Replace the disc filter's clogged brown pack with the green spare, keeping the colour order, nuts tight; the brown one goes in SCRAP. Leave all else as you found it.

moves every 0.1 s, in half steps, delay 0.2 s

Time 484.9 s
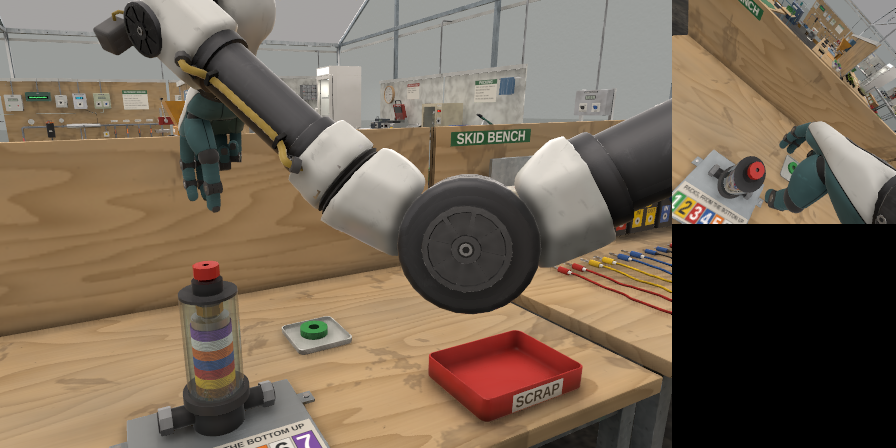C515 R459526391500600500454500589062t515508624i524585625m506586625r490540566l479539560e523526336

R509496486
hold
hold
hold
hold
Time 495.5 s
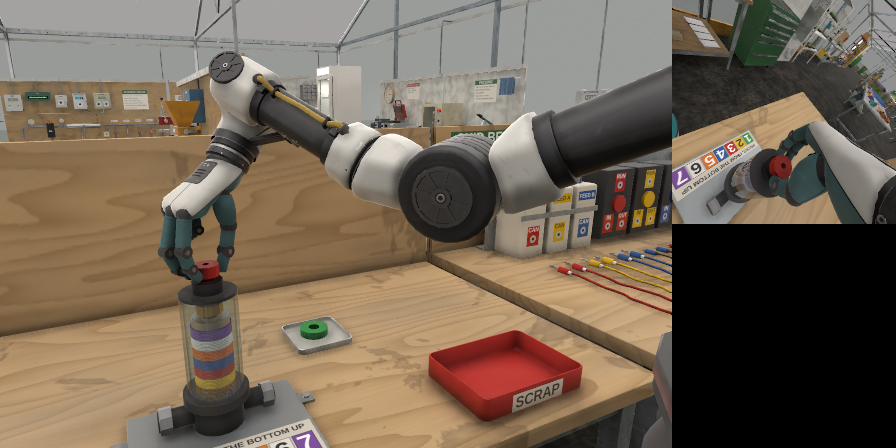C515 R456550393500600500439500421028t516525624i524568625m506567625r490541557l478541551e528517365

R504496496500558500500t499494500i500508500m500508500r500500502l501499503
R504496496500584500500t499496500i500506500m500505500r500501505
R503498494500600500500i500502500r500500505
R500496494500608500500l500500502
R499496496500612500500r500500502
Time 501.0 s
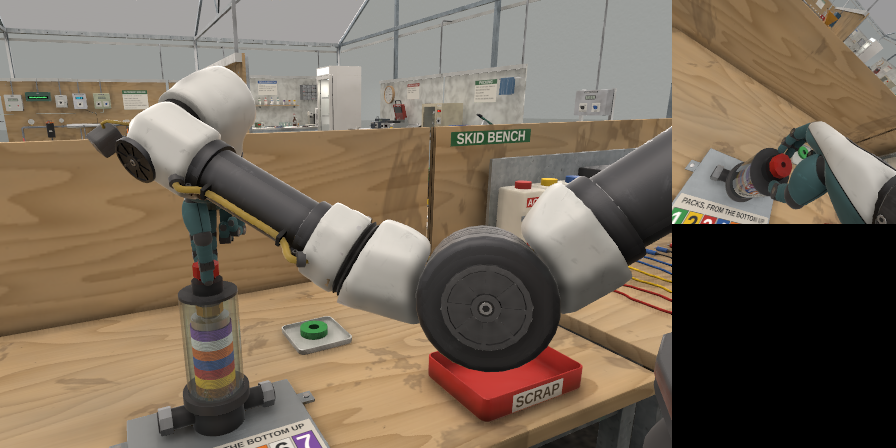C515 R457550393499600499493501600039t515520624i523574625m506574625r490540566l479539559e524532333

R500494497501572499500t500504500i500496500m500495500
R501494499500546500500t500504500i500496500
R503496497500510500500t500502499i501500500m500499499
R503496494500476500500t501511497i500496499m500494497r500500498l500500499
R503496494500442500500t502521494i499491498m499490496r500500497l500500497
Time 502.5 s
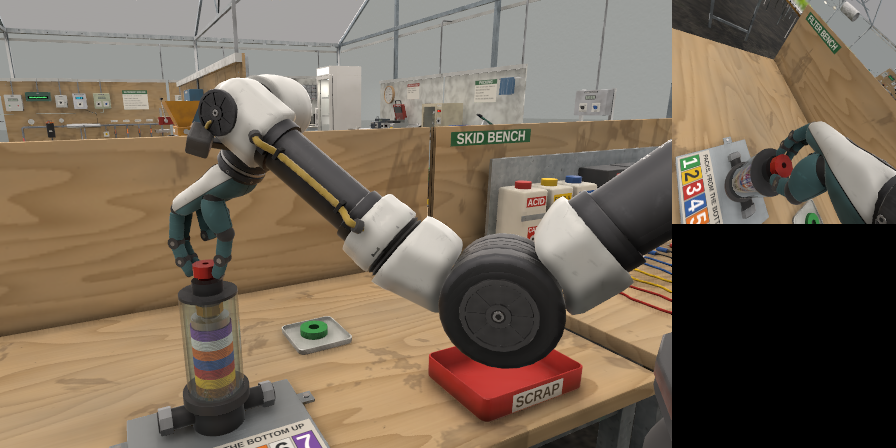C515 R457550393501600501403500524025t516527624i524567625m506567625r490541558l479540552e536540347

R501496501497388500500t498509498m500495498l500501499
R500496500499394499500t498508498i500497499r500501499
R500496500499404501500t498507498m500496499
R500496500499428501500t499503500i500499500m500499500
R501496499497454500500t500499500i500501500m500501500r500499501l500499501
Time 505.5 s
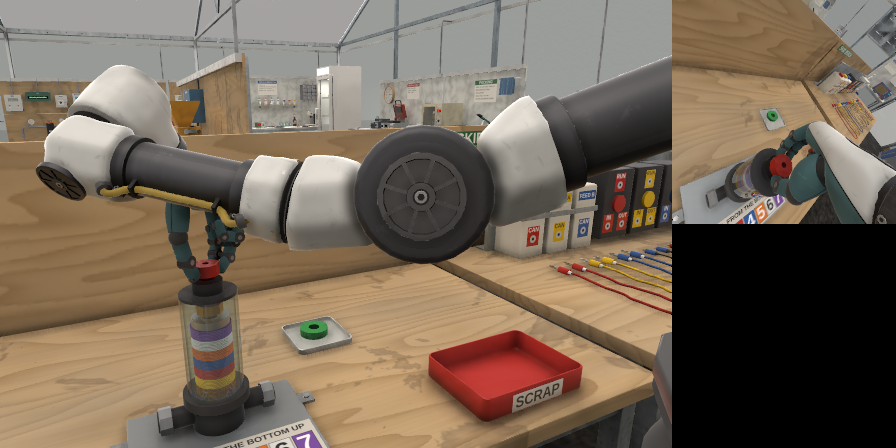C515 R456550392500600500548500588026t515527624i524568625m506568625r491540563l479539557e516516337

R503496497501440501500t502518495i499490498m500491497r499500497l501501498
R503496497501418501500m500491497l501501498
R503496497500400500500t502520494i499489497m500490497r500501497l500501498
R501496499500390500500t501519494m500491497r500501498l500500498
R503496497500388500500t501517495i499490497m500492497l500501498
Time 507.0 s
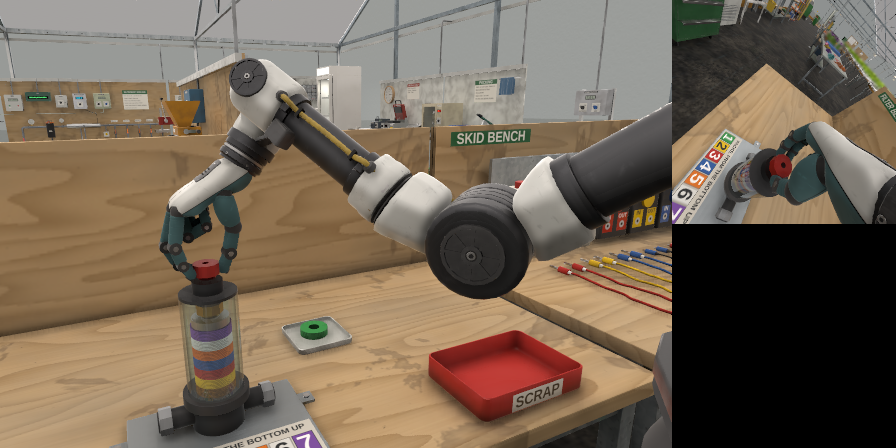C515 R457550393500600501411500455025t516526624i524567625m506566625r490543556l478542551e535532360

R503496497500454500500t500499500i500501500m500501500r500499500
R503496497500490500500t500497500i500503500m500503500
R503496497500524500500t499495500i500505500m500505500
R504496496499558499500t499493500i500506500m500508500r500498503l501498502
R504496496500582500500t499495500m500506500r500499506l501498505
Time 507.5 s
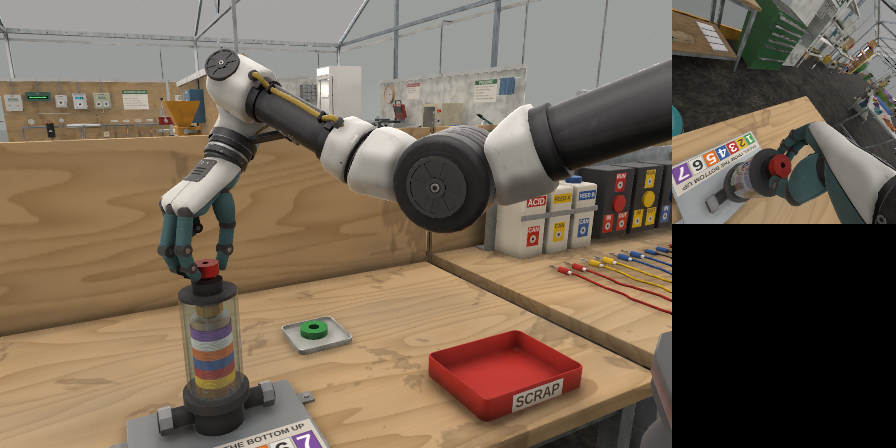C515 R457550393500600500433500426032t516523624i524571625m506570625r490542556l478542551e530520365

R501498496500600500500m500503500r500499506l501498505
R500498494500610500500r500500503l500499502
R500496494500614500500r500500502l500500502
R500496494500614500500r500500502l500500502
R499496496501614499500
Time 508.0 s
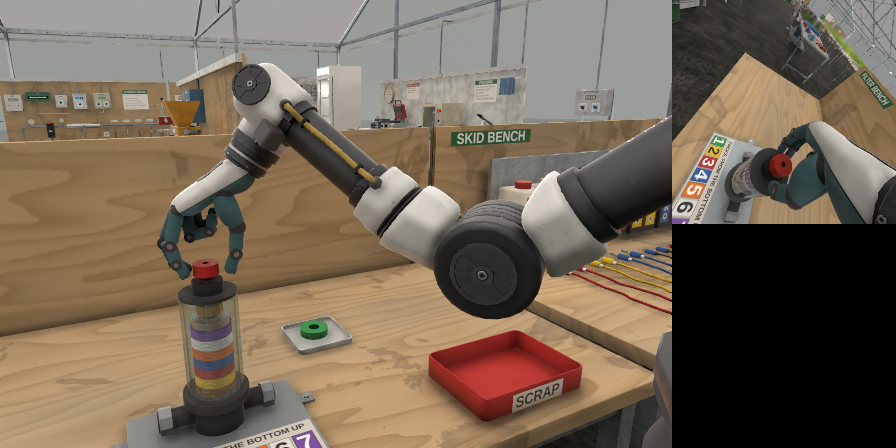C515 R457550393500600500400500505042t515518624i524575625m506575625r490540562l479539556e537539352

R499496496501614499500r500500502l500500502
R499498496501614499500r500500502
R500498497501612499500
R500498497500614497500
R499496496500614497500t500505500i500495500m500496500
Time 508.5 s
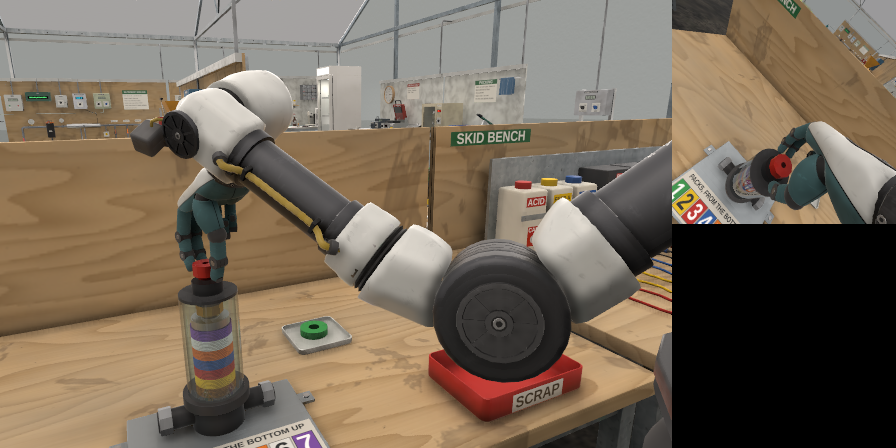C515 R457550393499600499453500588042t515518624i524575625m506575625r490540566l478539559e529538334

R497494497503608497500i500491500
R499494496501596499500i500496500m500496500
R500496497500572500500t500504500i500496500m500496500
R501496499500546500500i500501500m500496500
R503496497500510500500t500504500m501500500
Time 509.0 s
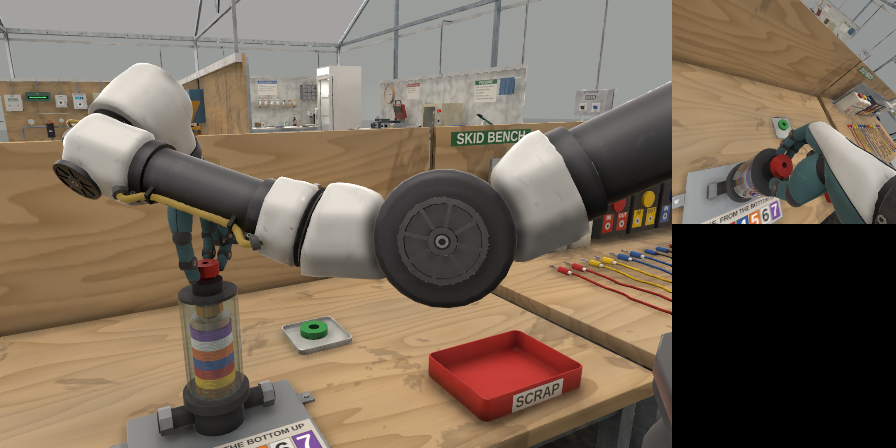C515 R456550392500600500538500592032t515523624i524569625m506571625r490540566l478539559e518520336

R504496496500476500500t500502500i499499500m500499500
R503496494500442500500t501512497i499493499m500494498r500500498l501500499
R501496496500416500500t502522493i499488497m499489496r500500497l501500497
R503496497500400500500t501522493i499488497m500489496r500500497
R504496499500390500500t500520493r500500497l501500497
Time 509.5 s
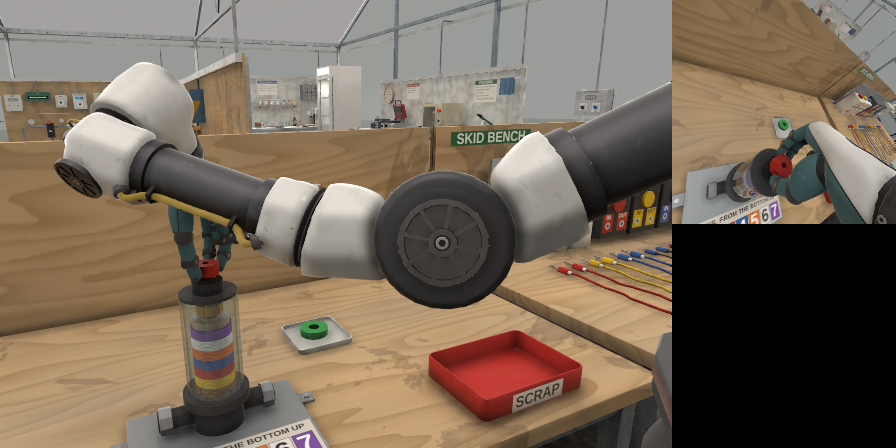C515 R456550392500600499510501599025t516528624i524568625m506569625r490540564l479539558e522528333

R504496499503386500500t500523493i498487497m500487496r500500497
R503496500501384501500t500521493i498488497m500488496r500500497l500500498
R503496500500386500500t500520493i498489497m500489496r500500497l500500498
R503496500500386500500t499517495i499491498m500491497l500500498
R503496500500384500500t499514496i499493498m499493498r500501497l500501498
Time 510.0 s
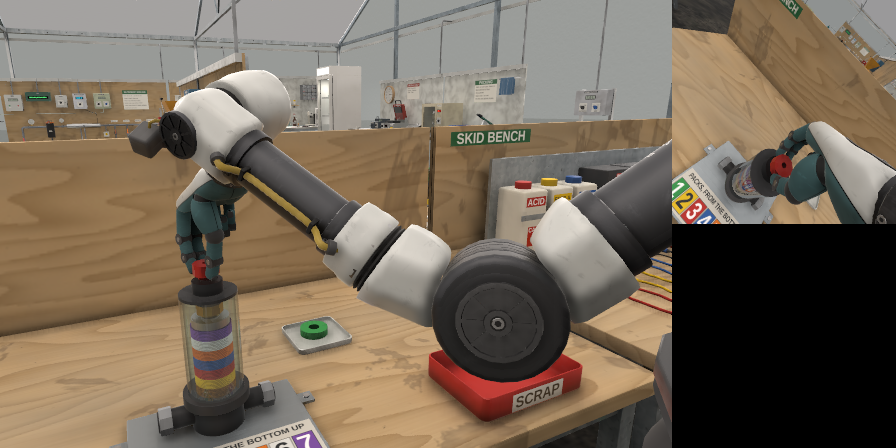C515 R457550392500600500428500569024t517528624i524567625m506568625r490540560l479539554e531539336

R501496499500384500500t498512497m499494498
R500496500500388500500t498510497i499494498l500501499
R500496500499388499500t498510498i499495499m500495499r499501499l500501499
R501496501497394500500t498510498
R501496501497404500500t499509498i499496499m500496499
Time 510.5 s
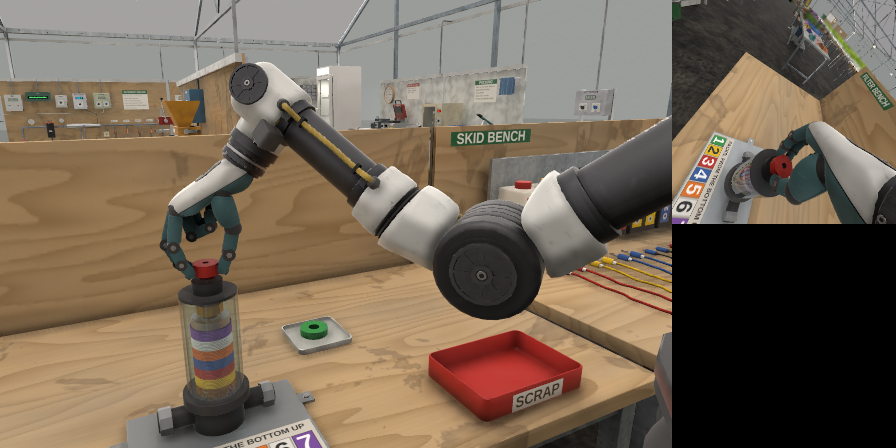C515 R457550393501600501407501464025t516527624i524566625m506567625r490541557l479541552e535532359

R501496499499428501500t500503499i500499499m500499499r501500500
R501496499500454500500t500499500i500501500m500501500
R501496499499490499500t499497500i500503500m500503500l500499501
R503496497499522499500t498495500i500504500m500505500
R503496497500558500500t498493500i500507500m500506500r499500503l500500503
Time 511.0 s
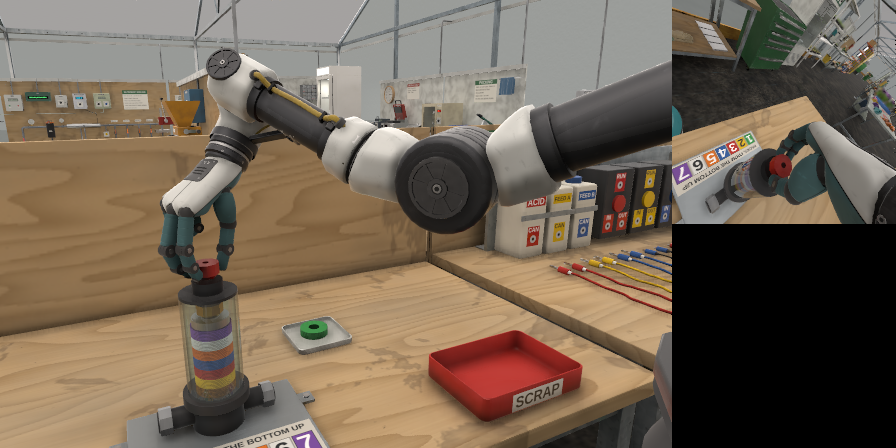C515 R457549393500600500438500422029t518525624i524569625m506569625r491542557l478541551e529518365

R504496496500584500500i500505500r499499504l500499503
R503496494500600500500t499497500r499499507
R501496493500610500500r500499505l501499505
R500496494500614500500r500500504
R499496496500614500500
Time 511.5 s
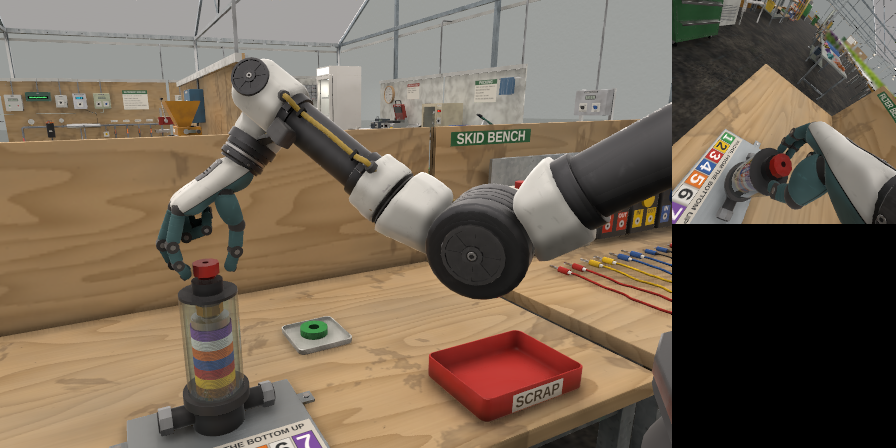C515 R457549393500600500403500474041t516518624i524575625m506575625r490540562l478539555e536533360

R499496496500614500500r500500502
R500496497501612499500l500500501
R500498497501612499500
R499496496501614499500
R499496496500614497500
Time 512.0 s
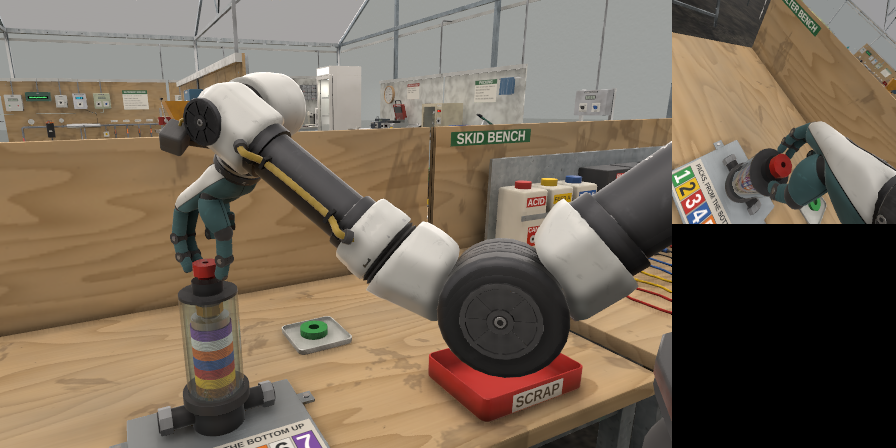C515 R457550393499600499436500577042t515518624i524575625m506575625r490540566l479539559e531539336

R497496497500612497500t500505500i500496500m500495500
R497496497501606499500
R499496496501596499500t500505500i500495500m501495500
R500494497501572499500t500504500i500496500m501495500
R501494499501550499500t500504500i500496500m500499500
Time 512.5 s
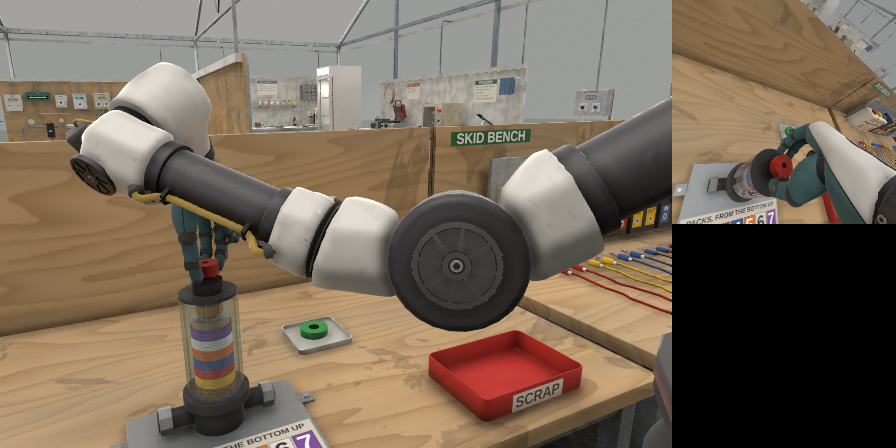C515 R456550392500600500527500596033t515523624i524571625m506571626r490540566l479539560e519524334

R503496497500524500500t500501500i499500500m500498499
Rt501509498i499497499m499495498r500500498l500500498
Rt502516495i499493498m500492497r500500497l501500497
R500496497500500500500t502518495i499491498m500491497r500500497
Rt502519495i499490498m500490497r500500497l501501497
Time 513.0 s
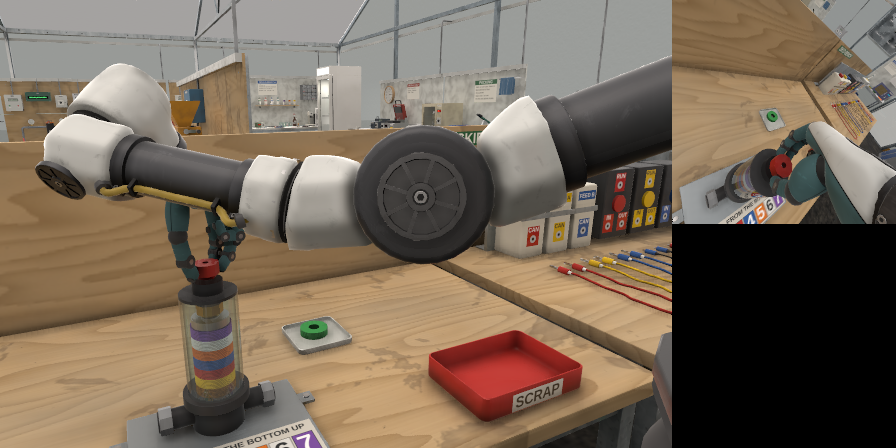C515 R456550392500600500548500588027t515526624i523568625m506568625r490540564l479539558e516516337

R501494499t502519495r500500497
Rr500500497l500500498
R500496497500498500500t502518495r500500497l500500498
R500496497500484500500t502516495i499492498m499492497l500500498
R501496496500466500500t502515496i499493498m499493498r500501497l500501498
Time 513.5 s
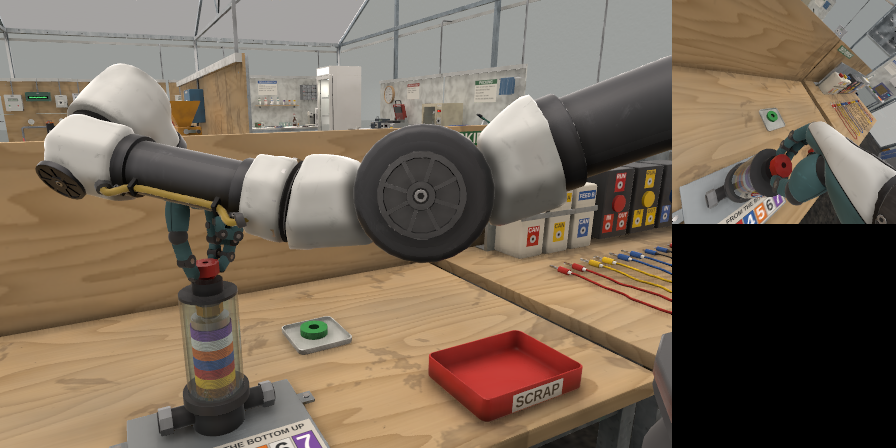C515 R456550393500600500548500588025t515527624i524567625m506567625r490540560l479540554e516516337

R501496496501440501500l500501498
R501496496500418500500t501516496i499492498
R503496497500400500500t501515496r500501499l500501499
R503496497500392500500
R503496497501388501500
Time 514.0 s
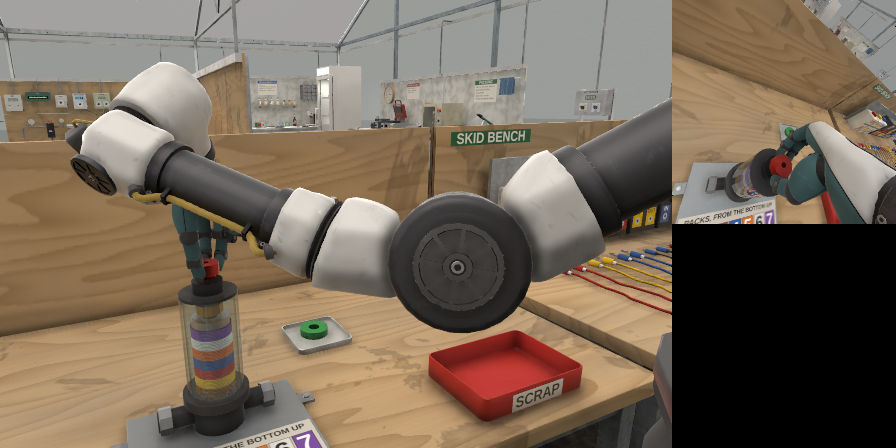C515 R457550392500600499491501600025t516527624i524568625m505567625r490541557l478541551e524532333

R501496499500386500500t500514496i499493498r499501499
R501496499500386500500m501494498
R501496499500386500500t500513497r500501499
R501496499500386500500t500514496
R501496499500386500500
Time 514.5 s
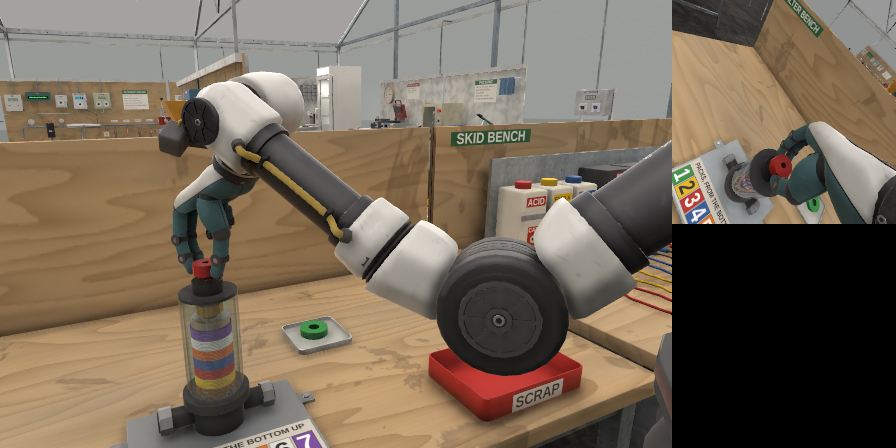C515 R457550393500600500415500553026t516526624i523567625m506567625r490542556l478542551e533540339

R501496499500386500500
R501496499499388499500t499515496
R501496499497394500500t499516495i499492498m500493497
R501496499497406500500t499513497i500494499m500495498
R503496497500428500500t500504499i500498499m500498499
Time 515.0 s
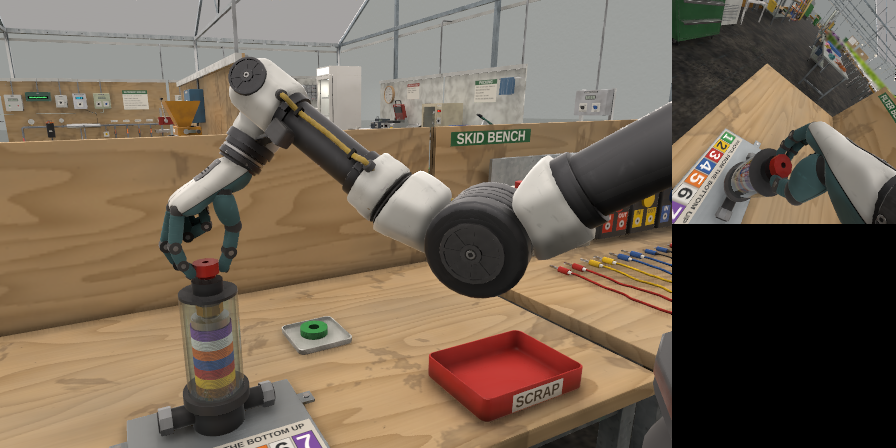C515 R457550393500600501415500447026t516526624i523567625m506566625r490543556l478542551e534528362

R501496496500454500500t500499500i500501500m500501500
R503496497499490499500t500497500i499503500m500503500
R504496496499524499500t500495500i500505500m500505500
R504496496500558500500t499494500i500506500m500507500r500500503l501498502
R504496496501582499500r500499504l501498505
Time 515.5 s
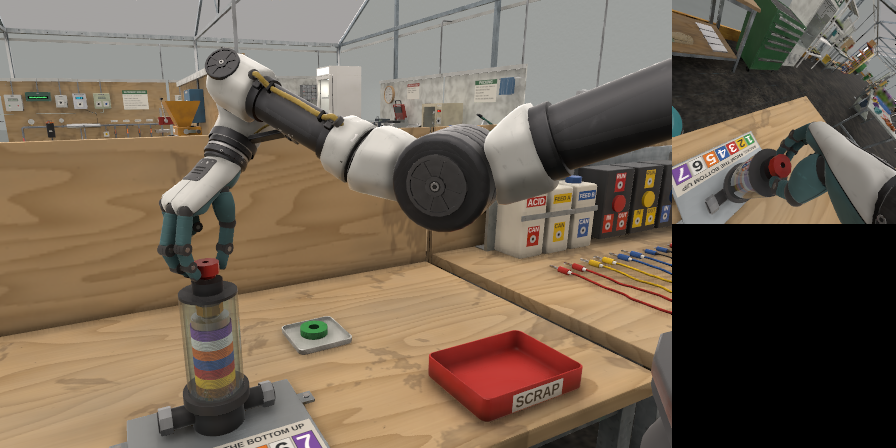C515 R457549393500600500433500426032t516523624i523571625m507570625r490543556l478542551e530520365

R501498496500600500500r500498507l501498505
R500498494500610500500r500499504l500499502
R500498494500614500500r499501503l500500502
R500496494500614500500r500500502l500500502
R500496497501614499500r500500502
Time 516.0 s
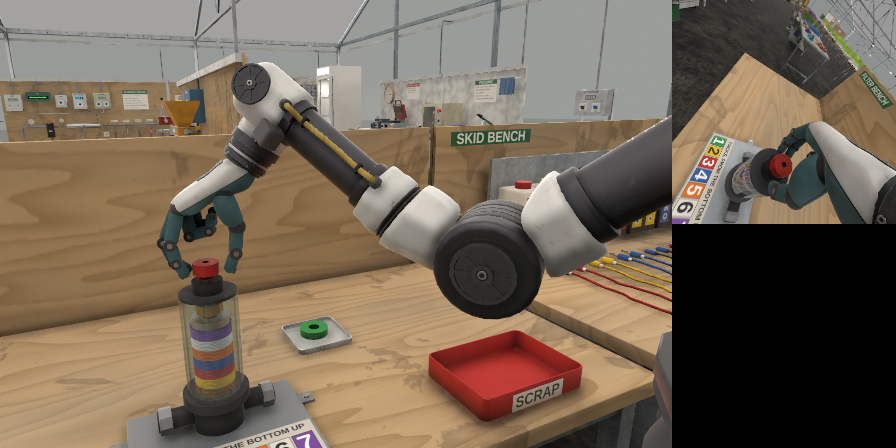C515 R457549393500600500400500505042t515518624i524575625m507575625r490541563l479539556e537539352

R500496497501614499500l500500502
R499498496501614499500r500499502
R499498496501612499500
R499496496500612497500
R499496496500612497500t500505500i500496500m500495500
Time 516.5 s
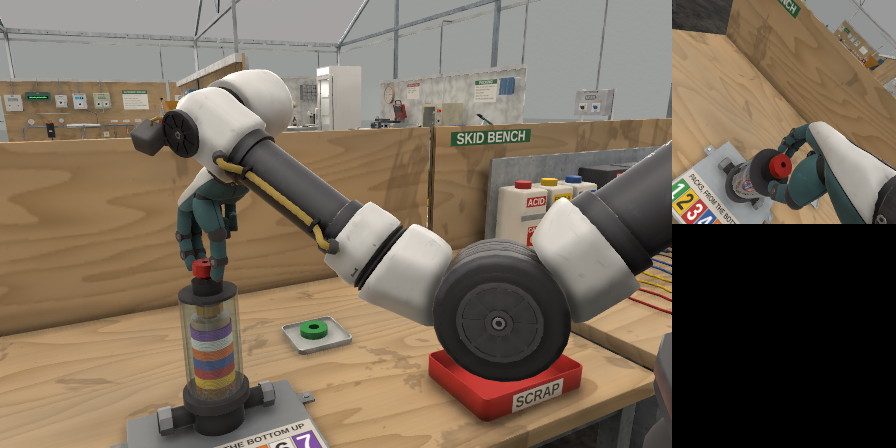C515 R457550392499600499453500589042t515518624i524575625m507575625r490540566l478539559e529538334

R499496499501606499500
R499496499501594499500i500496500m500495500
R500494497501572499500t500503500i500496500m500495500
R503494497501548499500t500503500i500496500
R503496497500510500500t500503500i500496500m499500500
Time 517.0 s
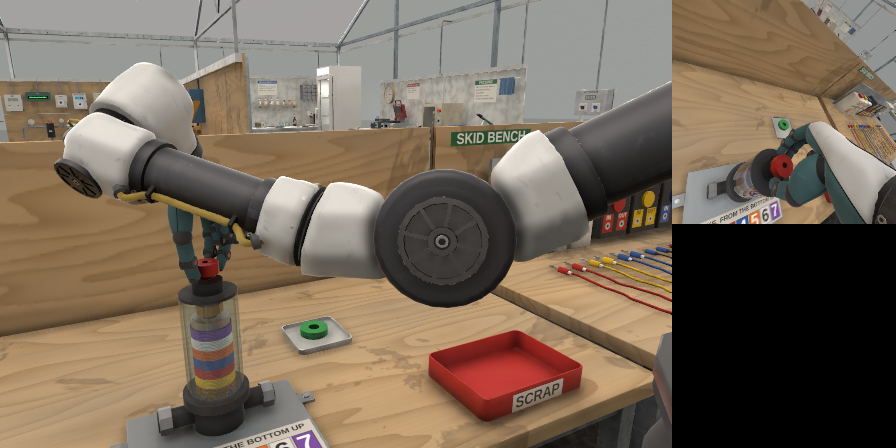C515 R456549393500600500538500592032t515523624i524570625m507570625r490540566l478539559e518520336

R503496494499476501500t500501500i500501500m500498499
R503496494500440500500t501511498i499496499m500493498r500500498l501500499
R501496496500416500500t501521494i499491497m500489496r500500497l501500497
R503496497500400500500t501519494r500500497
R503496497500390500500t500515495i499492498r500500497l501500497
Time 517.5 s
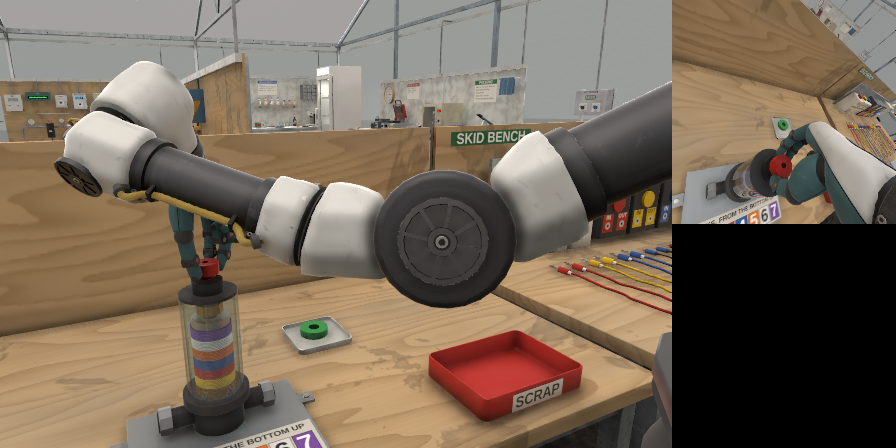C515 R456549392500600499510500599025t517528624i524568625m506568625r490540564l479539558e522528333

R503496497501386501500t500517494i499492498r500500497
R501496499501386501500t500519494i499490498m499489496r500500497l500500498
R501496499501388501500t500522493i499489498m499488496r500500497l500500498
R501496499500386500500i498489497l500501498
R501496499501384499500t500523493i498489497m500487496r500501497l500501498
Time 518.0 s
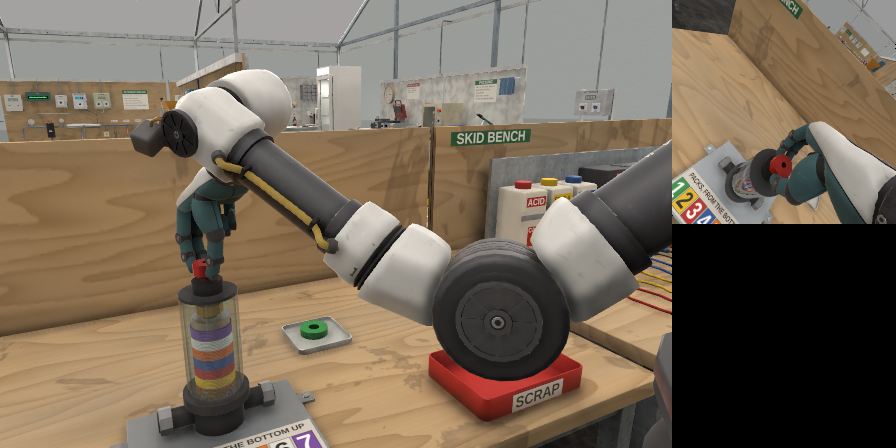C515 R457549392500600500428500569024t517528624i524567625m506567625r490540560l479539554e531539336

R501496499500386500500t499520493i499490497m500488496
R503496500500386500500t499519495i499492498m500490497l500501499
R503496500499388499500t498516496i499493499m500491497r499501499l500501499
R501496499499394499500t498514496i499494499m500492497
R500496500497404500500t498510497i499496499m500494498
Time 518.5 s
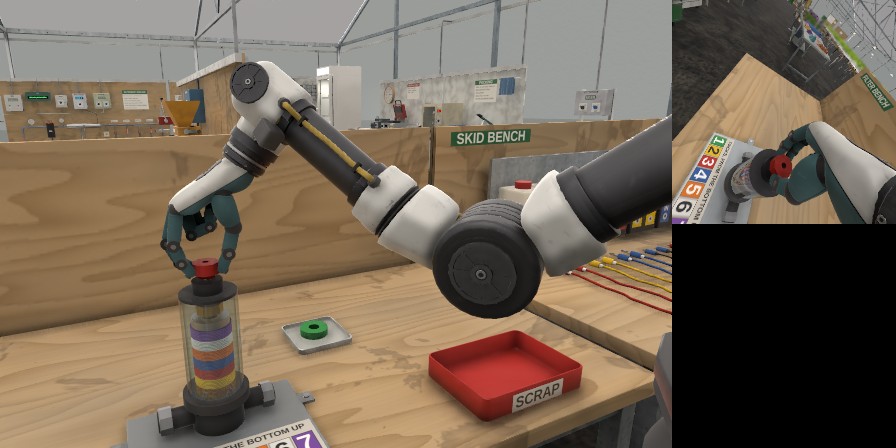C515 R457549393500600501404500473024t517527624i524566625m506567625r491541557l479541552e536536356

R501496499499428501500t499504499i500499499m500498499r501500500
R501496499500454500500t500499500i500501500m500501500
R501496499501490499500t500497500i500503500m500503500
R503496497500524497500t499496500i500505500m500505500
R503498497499560499500t498493500i500508500m500507500r499500503l500500503
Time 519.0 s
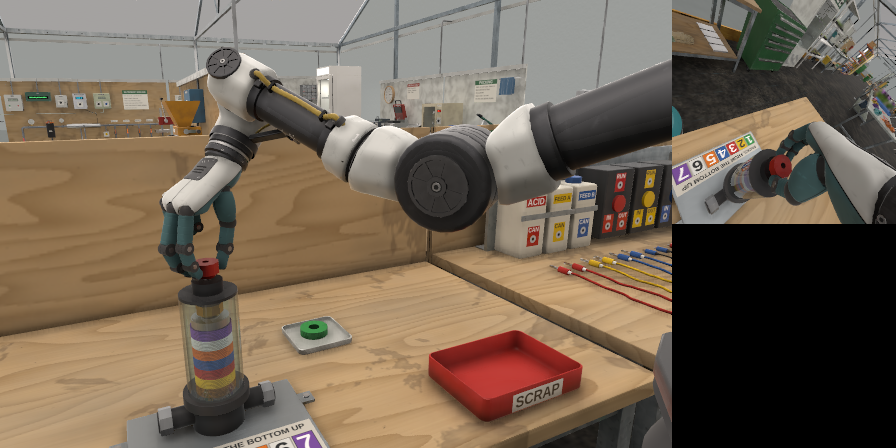C515 R456549393499600500438500421029t518525624i524569625m506568625r491541557l478541551e529517365

R504498496500584500500t498495500i500505500r499499504l500499503
R504498496500600500500r499499507l500498506
R503496494500610500500m501501500
R500496494500612500500r500500504l501499504
R499496496500612500500
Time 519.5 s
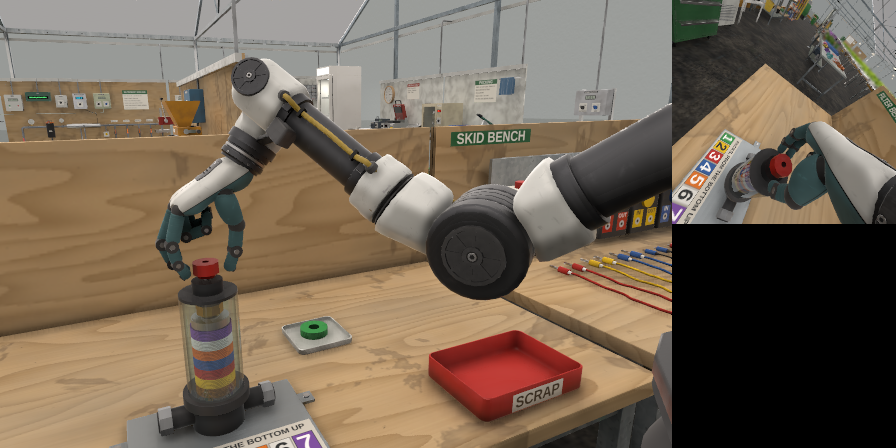C515 R457549393500600500401500485042t515519624i524575625m506575625r490540563l478539557e537536356

R499496496501614499500r500500502
R500496497501614499500l500500501
R499496496501612499500
R499496496501614499500
R499496496500614497500
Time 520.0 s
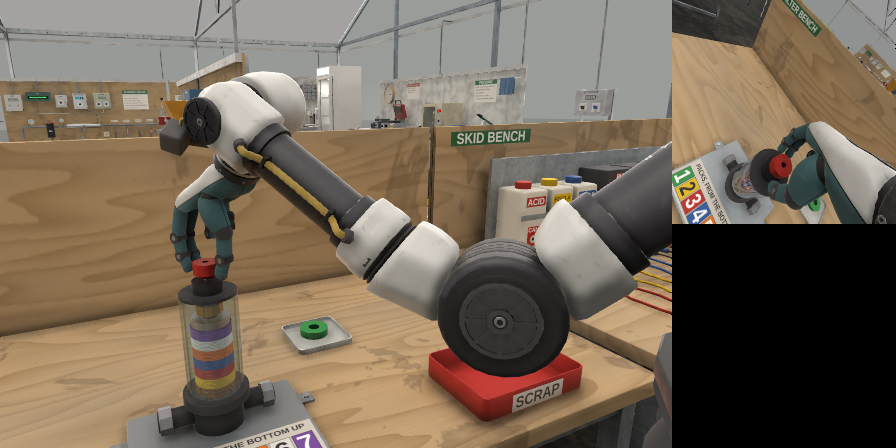C515 R457549393499600499428500570042t515518624i524575625m507575625r490540566l479539559e533540339

R499496496500612497500t500505500i500495500m500495500
R499494499501606499500
R499494499501594499500i500495500m500495500
R500494497501572499500t500503500i500496500m500495500
R503496497501548499500t500503500i500496500m500499500
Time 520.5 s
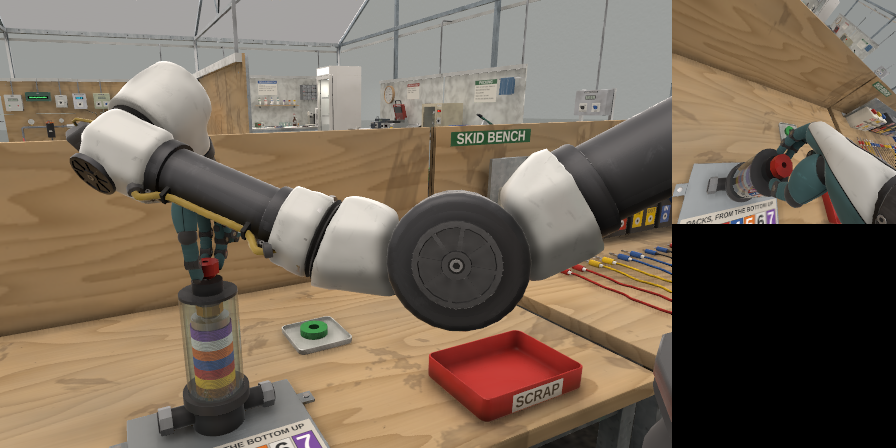C515 R456549393500600500527500596033t515523624i524570625m507571626r490540566l479539560e519524335

R503496497500524500500t499503500
Rt500504500m500497499
Rt501514496i499494498m499491497r500500497l500500498
R501496496500500500500t502522493i498489497m499488496l501500497
Rt502518495i498491498m500491497r500500497
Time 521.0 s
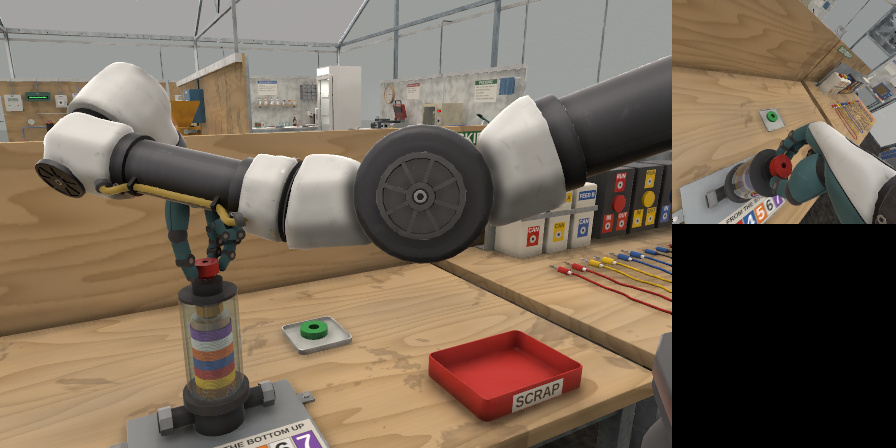C515 R456549393500600500548500588028t515525624i524568625m507568625r490540566l479539559e516516337

Rt501514496i499493498m500493497r500500497l501501497
R501496496500498500500t501512497m500493498r500500497
R501496496500484500500i499494498m500494498r500500497l500500498
R501496496500466500500t501511497r500501497l500500498
R501496496500440500500l500501498
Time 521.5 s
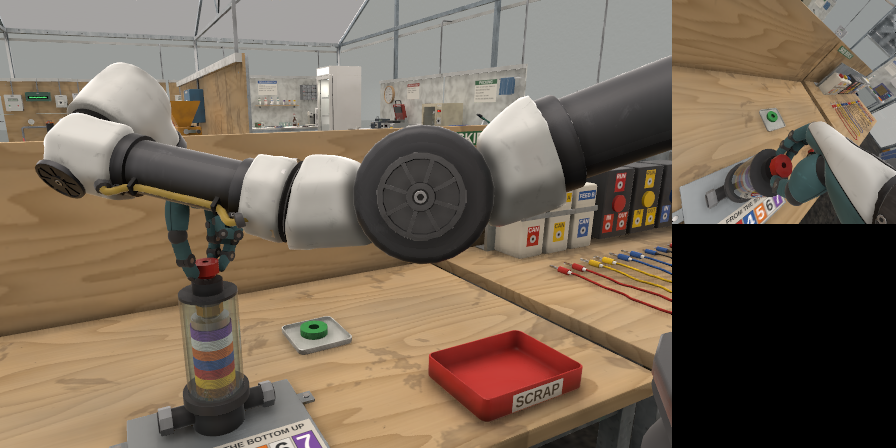C515 R456549393500600500547500588026t515526624i524567625m506567625r490540561l479540555e516516337

R503496497500418500500r500501497l500501498
R503496497501402501500t501513497i499493499l500501498
R503496497501390501500t500514496i499492498r500501498
R503496497500388500500t500517495i499491497m500492497l500501499
R501496499500386500500t501518495i499490497m500491497r500501499
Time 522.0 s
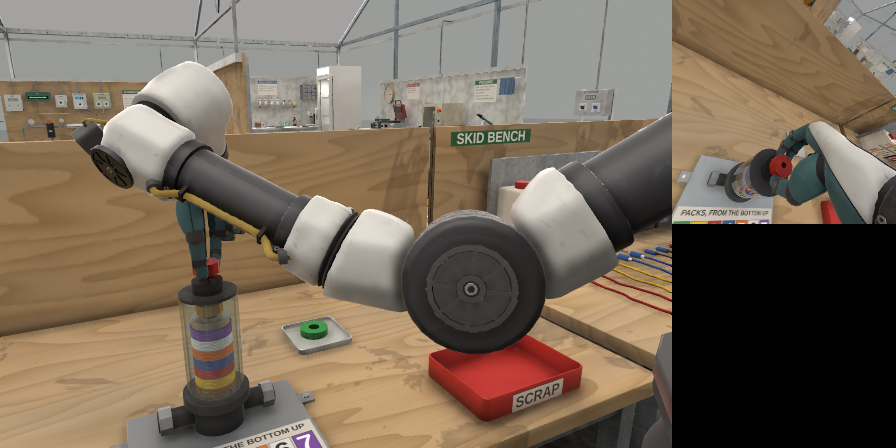C515 R457549392500600500471500596026t516526624i524567625m506567625r490541557l478541552e527535332

R501496499500388500500r499501499
R501494499500386500500t501519495
R501496499500386500500t501519494
R501496499500386500500r500501500
R501496499500386500500t501518495
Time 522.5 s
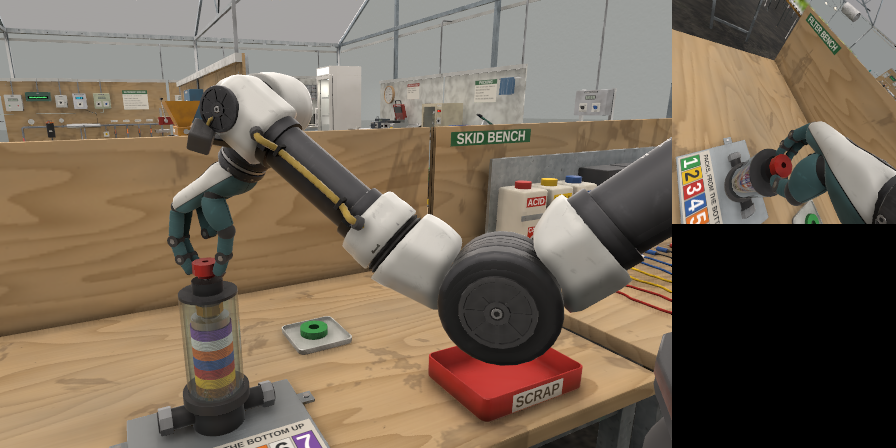C515 R457549393500600500406500534025t516526624i524567625m506567625r490542556l478542551e534540343

R501496499500388500500
R501496499497396500500
R501496499497406500500t500513496i499493498m500494498
R503494497500428500500t500505499i499498499m500498499
R501496496500454500500t500499500i500501500m500501500
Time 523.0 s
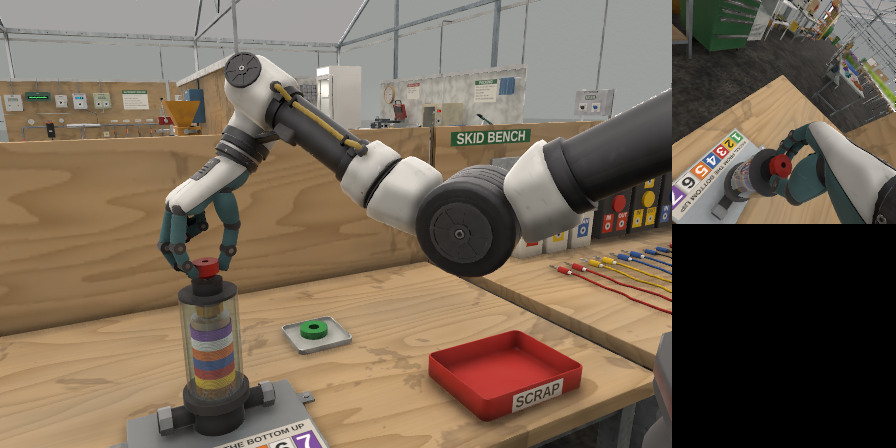C515 R457549393500600500425500434025t516526624i524567625m507567625r490543556l478542551e531523364

R501496496500490500500t500497500i500503500m500503500
R503496497500524500500t499495500i500505500m500505500
R503496497500558500500t499494500i500506500m500507500r500498503l501498502
R503496497500584500500r500499503l501497503
R503496494500602500500t499498500r500498506l501498506
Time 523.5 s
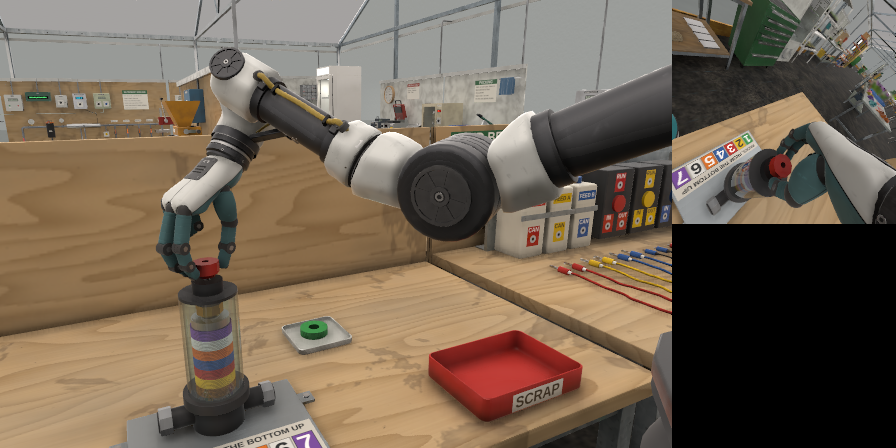C515 R457549393500600500425500434037t516521624i524573625m506572625r490542557l478541552e532524364

R501496493500608500500r500500504
R500498494500612500500r500500502l500500503
R499498496500614500500r500500502l500500502
R500498497501614499500r500500502
R500496497501612499500r500500502l500500502
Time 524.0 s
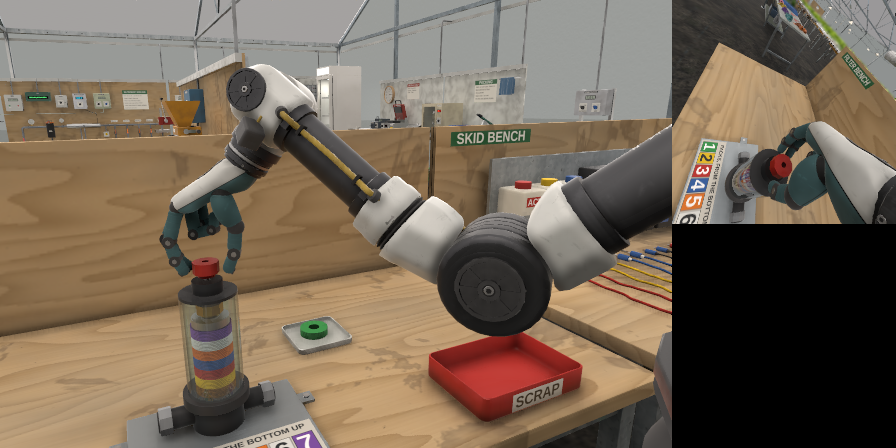C515 R457549393500600499401500515041t515519624i524575625m506575625r490541562l479539557e537538352

R499496496501612499500r500500502
R499496496501614499500
R499498496501614496500r500499501
R499496496501612496500t500504500i499496500m500496500r500499501l501500500
R499496499501606499500
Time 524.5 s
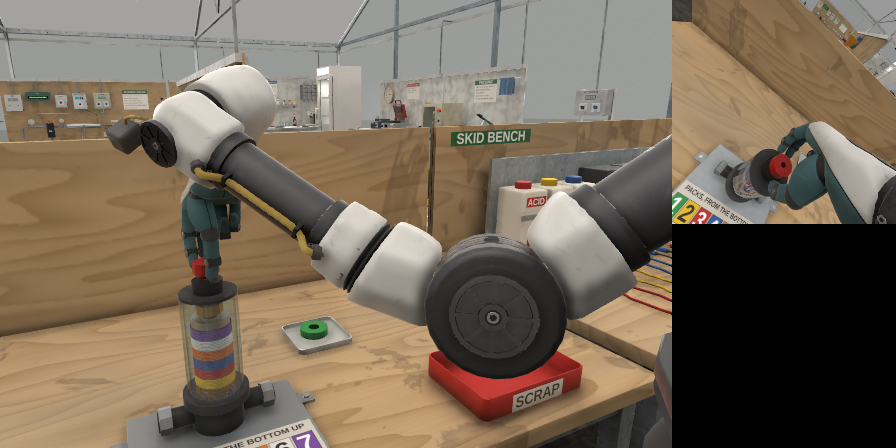C515 R457549392499600499472501596041t515519624i524575625m506575625r490541565l478539560e527535333

R500496497501596499500t500504500m500496500
R501496499501574499500t500503500i500497500m500496500
R501494499500546500500t500503500i500497500m500496500
R503496497500510500500t500503500i500497500m500496500
R503496494500480500500t500503500i500497500m500501500
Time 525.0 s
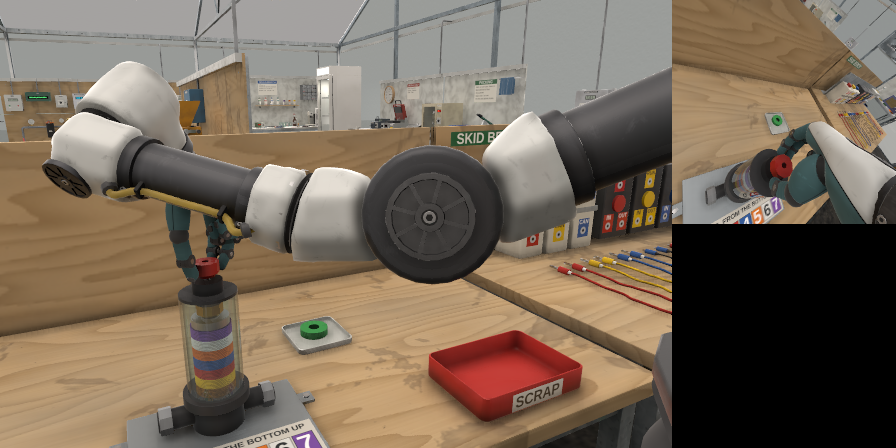C515 R456549393500600500544500590030t515524624i524569625m507570625r490540566l479539560e516518336

R501496493500448500500t500508499m500496499r500500499l500500499
R501496496500426500500t501516496i499493499m499492497r500500497l500500497
R503496497501412501500t501518494i499491497m499489496l501500497
R503496497501404501500t500519494i499490497m500489496r500500497
R504496499500398500500t499513496i499493498m500492497r500500497l501501497
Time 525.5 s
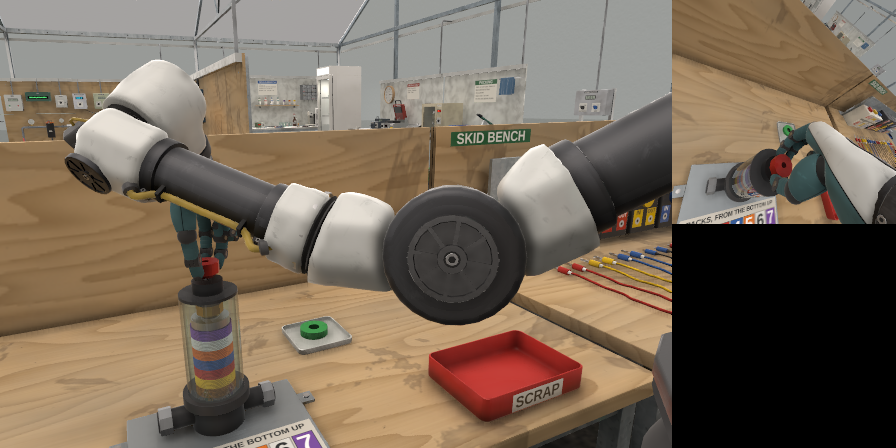C515 R456549392500600500498500600025t517528624i524568625m506568625r490540564l479539557e523530333

R503496500500400500500t500515495i499493498m500491497
R501496499500400500500t500518494i499491497m500490496r500500497l500500498
R501496499500400500500t500521493i498490497m500489496r500501497l500500498
R501496499500400500500l500500498
R501498499500398500500t501523492i498488497m499486495r500501498l500501498
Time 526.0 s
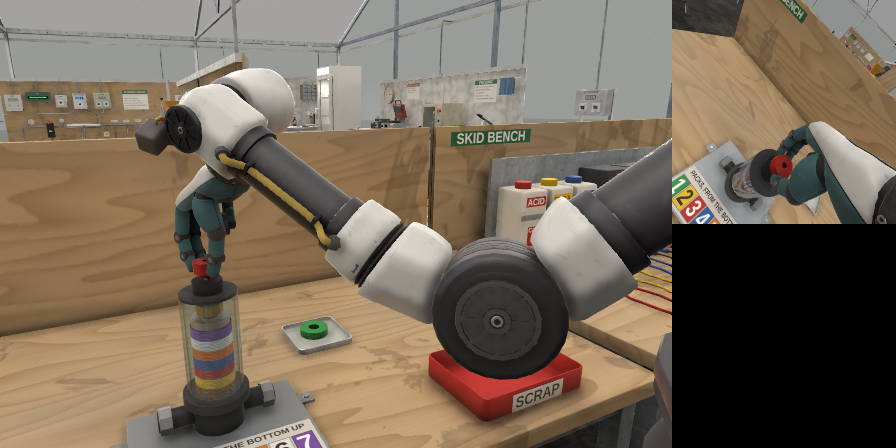C515 R457549393500600500420500560024t516528623i524567624m506568625r490540559l479540554e533540340

R501496499500398500500r500501498
R503496500500402500500
R503496500499406501500t501522493i499490497m500488496r499501499l500501499
R501496499497416500500t500520494i499491498m500489497r499501499
R501494499499434499500t500519495m500490497
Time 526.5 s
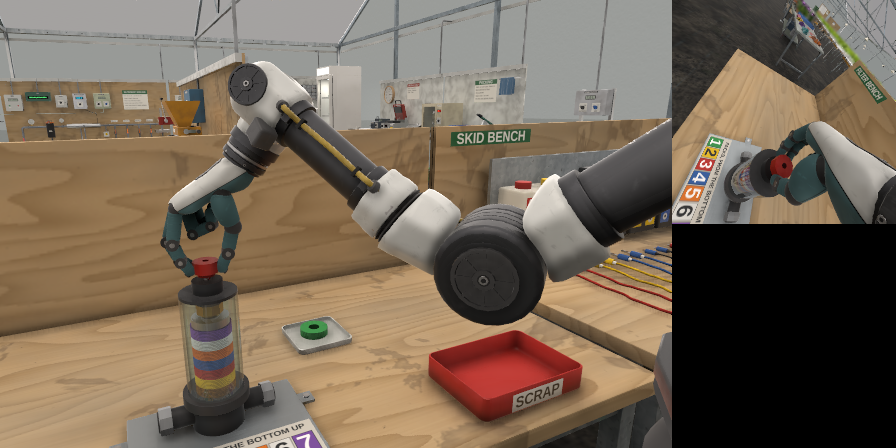C515 R457549393500600501403500475024t516528624i523566625m505567625r490542557l478541551e536535358

R501494499500456500500t499517495i499492498r500501499
R501494499500478500500t499515496i499493498m500492497
R501492499t499513497i499495499m501493498
R501490499t499511497
R501490499t499509498i499497499m500495498
